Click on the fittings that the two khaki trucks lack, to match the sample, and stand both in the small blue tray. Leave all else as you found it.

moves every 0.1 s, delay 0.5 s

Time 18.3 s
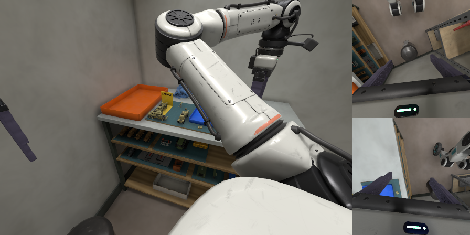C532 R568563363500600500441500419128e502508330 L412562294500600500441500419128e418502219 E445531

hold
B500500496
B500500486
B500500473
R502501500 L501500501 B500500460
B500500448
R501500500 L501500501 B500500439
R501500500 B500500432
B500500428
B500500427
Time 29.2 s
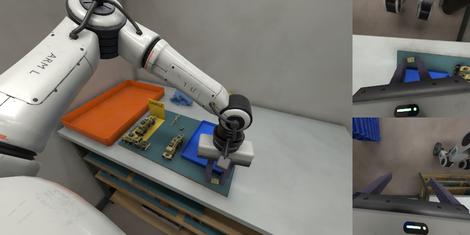C539 R638560164500600500417500556128e603505229 L531615310501600500403501525033e467511326 E533539

hold
L500489500
L499478500500499500500
L495477502500493500500
L489483505500485501500
L487489507500474501500
L486494507500466500500e488488496
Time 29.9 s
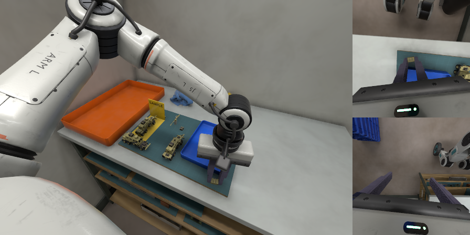C539 R638560164500600500417500556128e603505229 L531613310501600500403501525022e466510326 E533539

L485497507500463500500
L484498507500463500500e483498501
L483499508500463500500e479506505
L482500509500463500500e478509506
L482499509500463500500e479507505
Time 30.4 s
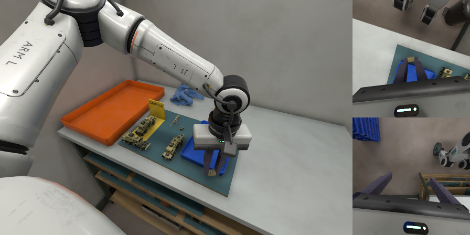C539 R638560164500600500417500556128e603505229 L526605313500600500401500488022e459504325 E533539

L482499508500462501500e478507504
L482499509500462501500e479508503
L482500509500463500500e477509503
L482499509500463500500e478506501
L482499508500462500500e478509501
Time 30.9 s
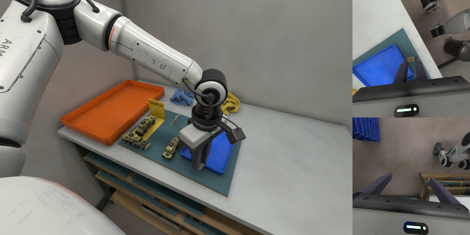C539 R638560164500600500417500556128e603505229 L517604317500600500428501431022e451505326 E533539

L483499509500462500500e479508500
L482499509500463500500e480505498
L482499508500463501500e479509499
L483499508500462501500
L485500508500462500500
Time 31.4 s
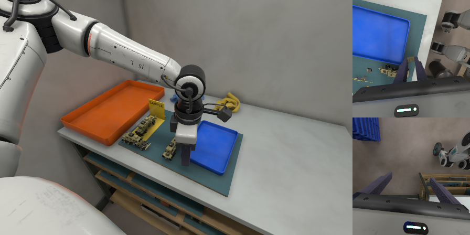C539 R638560164500600500417500556128e603505229 L507603322500600500498500400022e436510328 E533539

L486500507500464500500e483510498
L487501506500469500500e484512499
L488503506500476500500
L492508504500487500500
L496511502500496501500
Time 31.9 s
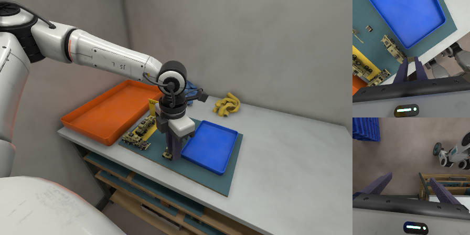C539 R638560164500600500417500556128e603505229 L497603327500600500564500424022e425514327 E533539

L498508501
hold
hold
hold
L501502501
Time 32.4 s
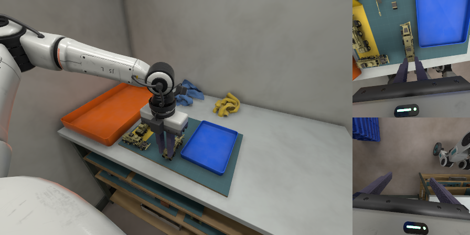C539 R638560164500600500417500556128e603505229 L492606330500600500587500452022e420519327 E533539

L501504502
L501505501500499499500
L500505500
L500506500500500500500
L500506500
L500507500e500508502
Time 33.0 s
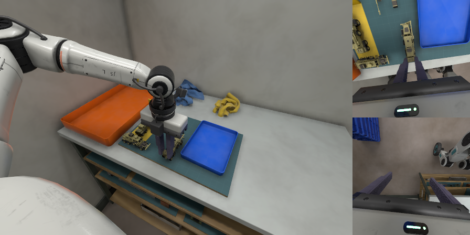C539 R638560164500600500417500556128e603505229 L492608330500600500587500451022e420519327 E533539

L500508500e498510502
Le500509502
hold
hold
hold
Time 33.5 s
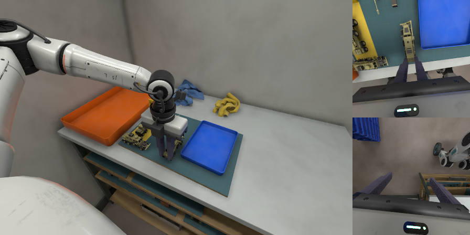C539 R638560164500600500417500556128e603505229 L492610331500600500588500452022e420521328 E533539

L499503498
L499498498
L499497499
hold
hold
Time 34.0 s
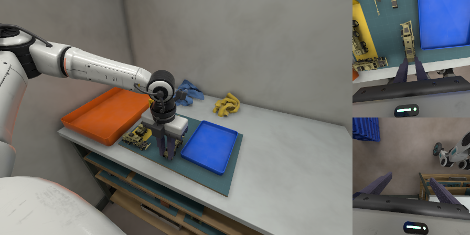C539 R638560164500600500417500556128e603505229 L493610331500600501588500452022e420523328 E533539

hold
L500501500
L500502500500500500510
L500502500
hold
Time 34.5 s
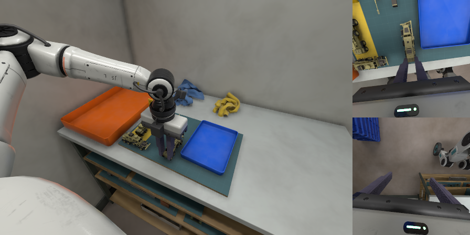C539 R638560164500600500417500556128e603505229 L492609330500600500588500452022e419523328 E533539

hold
hold
hold
hold
hold
L500487500501499500500
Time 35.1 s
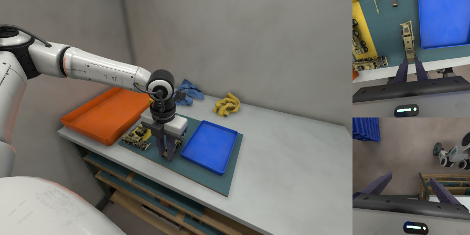C539 R638560164500600500417500556128e603505229 L492610330500600500588500452032e419523328 E533539

L500475501501496500500
L499469507500491500500
L497469516500486500500
L494477532501483500500e498491496
L492487545501481501500
L492493551501481501500
L491494552502482500500
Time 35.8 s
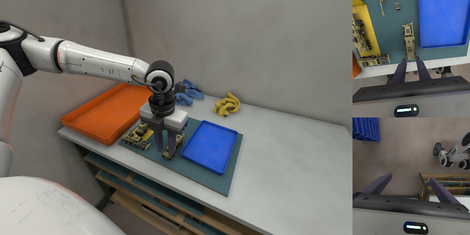C539 R638560164500600500417500556128e603505229 L492601332500600501591500458032e418520327 E533539

L491494552502482500500
L491494552502482500500
L491495553502482501500
L491495553502482501500
L492494552502482500500
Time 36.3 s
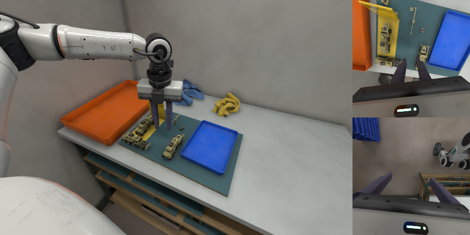C539 R638560164500600500417500556128e603505229 L488592355500600502600501491032e419518326 E533539

L492495551503483500500
L492498548503483501500
L493502544502483501500
L495513533502484501500
L497525520502485501500
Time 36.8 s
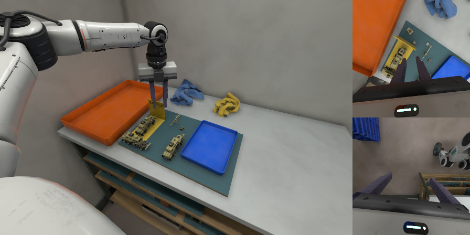C539 R638560164500600500417500556128e603505229 L484589384498600503597501526032e430519330 E533539

L498532511502486500500
L500535505502487500500
L500532501502489501500
L500526500501491501500
L500516500501495500500
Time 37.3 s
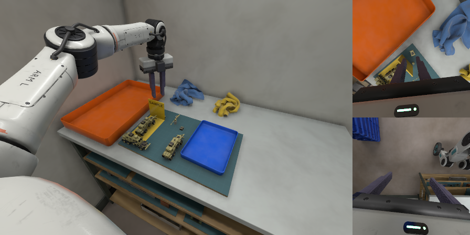C539 R638560164500600500417500556128e603505229 L481594403496600504584501555032e449526333 E533539

hold
hold
L500499500500500500500
hold
hold
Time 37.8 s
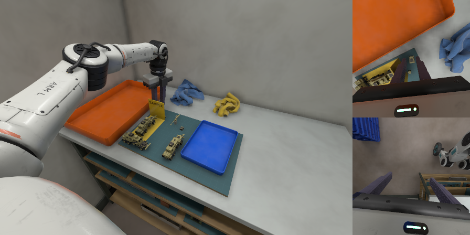C539 R638560164500600500417500556128e603505229 L481609404495600506572500569032e449533334 E533539

L500505500
L500510501
L500513501
L500512500
L500508500
hold
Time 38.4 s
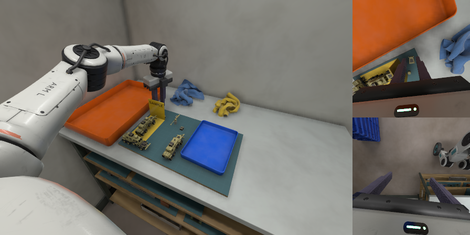C539 R638560164500600500417500556128e603505229 L481610405495600506572500569032e449533334 E533539

hold
L500500500500500500468
hold
hold
hold
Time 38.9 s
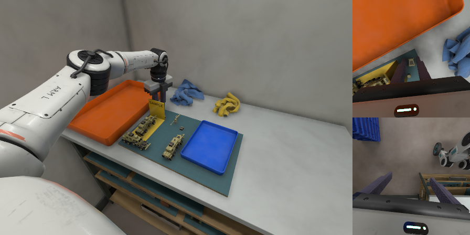C539 R638560164500600500417500556128e603505229 L480614405495600506572500569032e450536335 E533539

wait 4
L500488500
L500476500500502500500
L500469500500515500500e496480498
L501467500500529500500e493480498
L501463499500536500500
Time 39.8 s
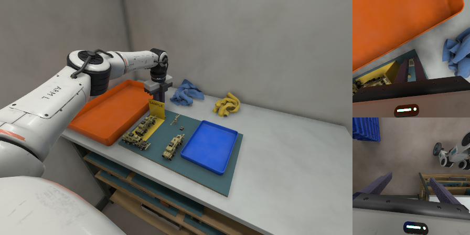C539 R638560164500600500417500556128e603505229 L480614405495600506572500569018e450536335 E533539

L500462497500538500500
L499469491499537500500
L498479482499537500500
L497491472500537500500
L496500463500537500500
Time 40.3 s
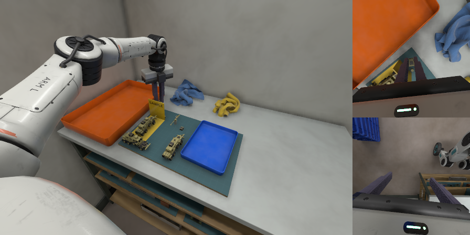C539 R638560164500600500417500556128e603505229 L481598405497600508592499539018e446527334 E533539

L495505458499538500500
L496507457499538500500
L496508457499537500500e466504487
L495508456499537500500e470504487
L495508456499538500500
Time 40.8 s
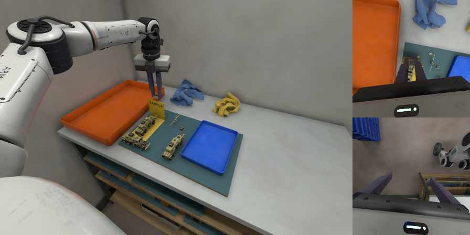C539 R638560164500600500417500556128e603505229 L479589393503600509595500469018e429521330 E533539

L495508456499538500500
L494508456499537501500
L494508457499537501500
L495509461499537501500
L496511466499536500500
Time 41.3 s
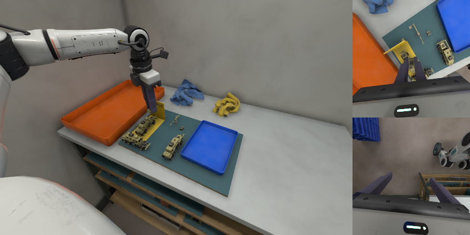C539 R638560164500600500417500556128e603505229 L476592369508600505550501414018e409524323 E533539

L497517475499533500500
L498522485499528500500
L499522493499518500500e502500501
L500518498500510500500e503500502
L500509501
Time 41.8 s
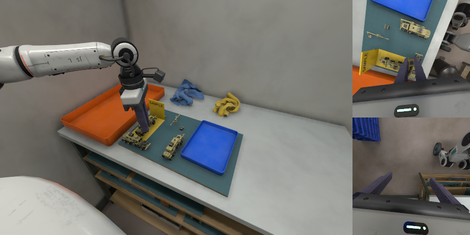C539 R638560164500600500417500556128e603505229 L473597347508600500482501402018e399530317 E533539

hold
L500501500
hold
hold
L498501501
